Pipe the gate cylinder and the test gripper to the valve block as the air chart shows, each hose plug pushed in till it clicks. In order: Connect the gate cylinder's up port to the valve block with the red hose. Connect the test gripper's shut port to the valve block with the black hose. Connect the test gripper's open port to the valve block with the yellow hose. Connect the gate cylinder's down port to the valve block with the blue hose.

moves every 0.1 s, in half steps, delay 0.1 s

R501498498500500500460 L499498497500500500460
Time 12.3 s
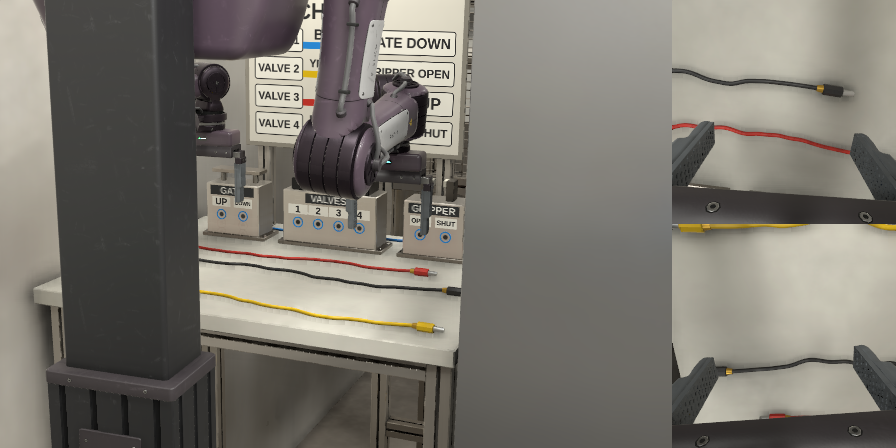C513 R524588610500600500405500531110e502544524 L444589668500600500405500531110e416539586

R501498498503500499460 L499498497503500499460
R504498501506502500460 L496496494506498496460
R509498505513504500460 L491496489511496491460
R513498506521504498460 L486494485519494485460
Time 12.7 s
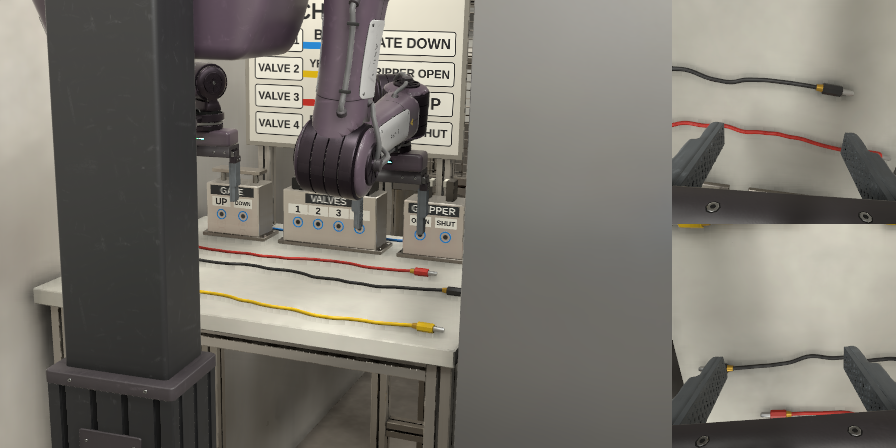C513 R525588611500600503405499532087e502544524 L443588667502600503405501530087e416539584

R517500507528506498460 L483494480523492482460
R520498511532508500468 L481494473525492481472
R520494515534508500500 L483494467526496479500
R518492516534506500500 L487496462526498477500
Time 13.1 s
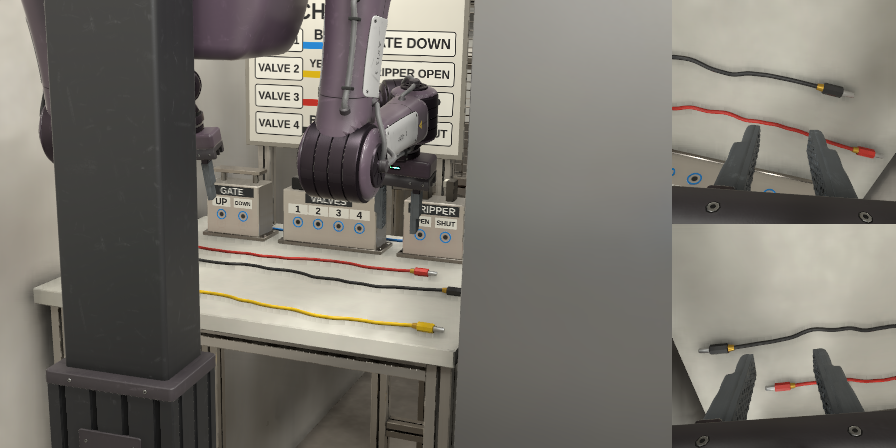C513 R529588613501597524407493536039e504544516 L439587663515597521404509526037e411544571

R517490518532504500500 L491498457526498479500
R514486521534504500500 L491498455525500481500
R510482520532504500500 L495498463520502483500
R508480520529504501500 L495498475512502487500
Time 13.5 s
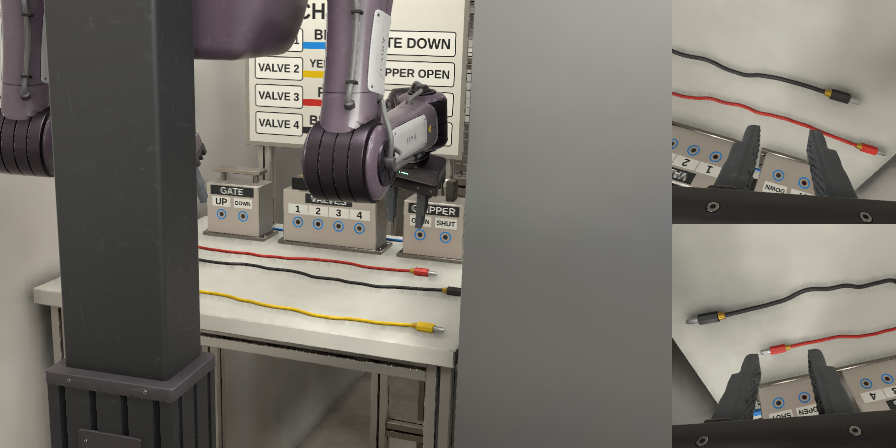C513 R532586618502588547408483536038e505542508 L437587654529588539406519528037e399544551

R507484517525502502500 L498498487506500494500
R505492512516502501500e504496489
R503494505e506498494
R500498500502500501500e503500499
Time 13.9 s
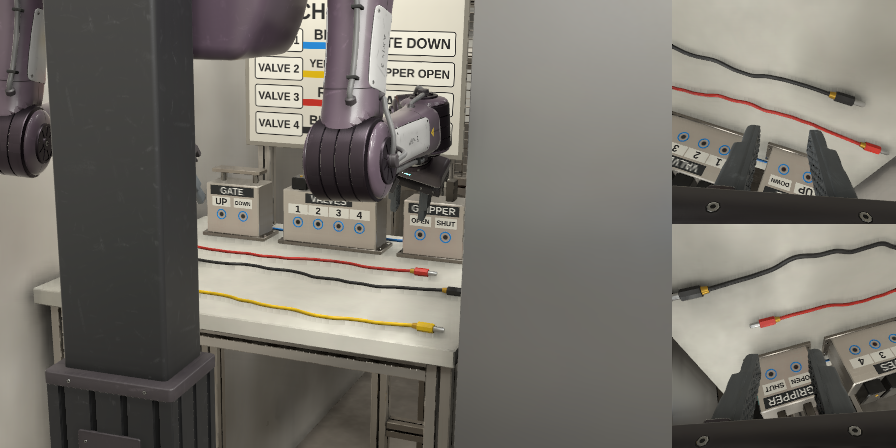C513 R533583621503580560409477534038e506541503 L437587651533585542407522529037e396543545

hold
hold
hold
hold
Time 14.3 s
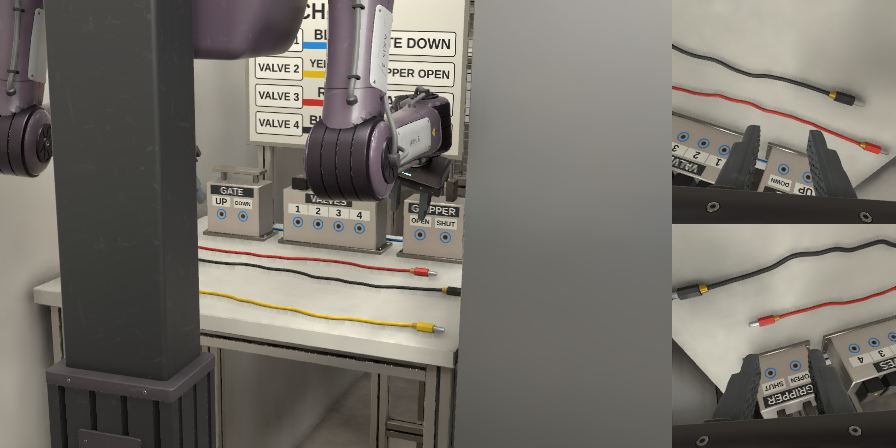C513 R533583621502580560409477534038e506541503 L437587651533585542407522529037e396543545

hold
R499498496 L499498497
hold
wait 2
B501500500
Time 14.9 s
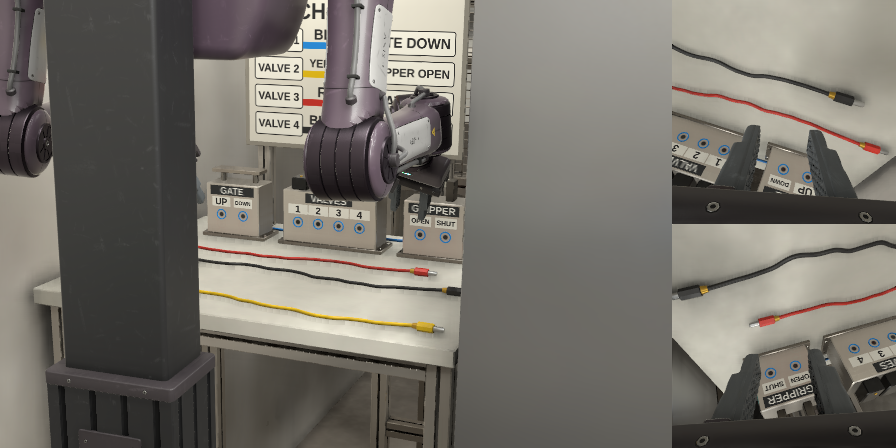C513 R533583621502580560409477534038e506541503 L437586651533585542407522529037e396543545

B508501501
L501500498 B521502504
B533503506
B540503507
